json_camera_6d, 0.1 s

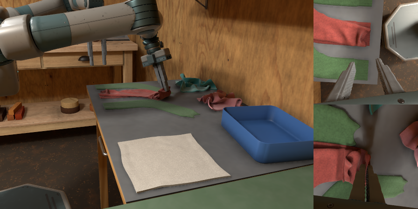R 38 -70 1188, 29 95 13, 78 -16 -61, 4. L -270 -193 1237, 1 96 28, -86 15 -49, 48. Base. Camera 1203, 3 -94 -35
{"right": {"position": [0.038, -0.070, 1.188], "rotation": [0.552, -0.282, 0.784, 0.780, -0.156, -0.605], "gripper": 0.004}, "left": {"position": [-0.270, -0.193, 1.237], "rotation": [0.507, 0.238, -0.828, -0.862, 0.148, -0.485], "gripper": 0.048}, "base": [0.000, 0.000, 0.000]}

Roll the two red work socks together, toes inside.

{"right": {"position": [0.022, -0.077, 1.197], "rotation": [0.551, -0.284, 0.784, 0.710, -0.335, -0.620], "gripper": 0.003}, "left": {"position": [-0.270, -0.193, 1.237], "rotation": [0.507, 0.238, -0.828, -0.862, 0.149, -0.485], "gripper": 0.048}, "base": [0.000, 0.000, 0.000]}
